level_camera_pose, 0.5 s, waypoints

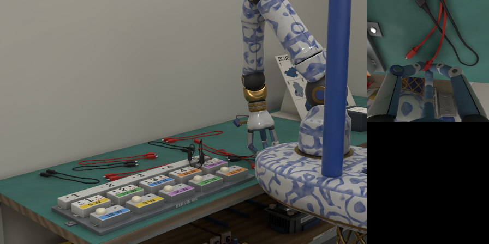R 254 563 1787, 15 98 -14, 93 -9 35, 8, tips 0 -16 146, 8 7 144, -6 7 143. Base. Camera 599, 0 24 97, 100 2 0
R564641697515598486593491535008t500500500i500500500m500500500 B500500500

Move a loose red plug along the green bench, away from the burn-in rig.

R570640708521598501541490591000t500515492i494489494m502491496
